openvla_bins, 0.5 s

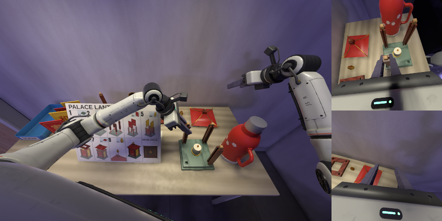R 371 -131 585, -9 0 100, 99 -9 9, 60. L 106 90 525, 58 57 58, 1 71 -71, 19. Base. Camera 586, 0 -71 -71

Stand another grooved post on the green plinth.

128 128 128 128 128 128 120 127 126 126 128 128 128 76 128 128 128
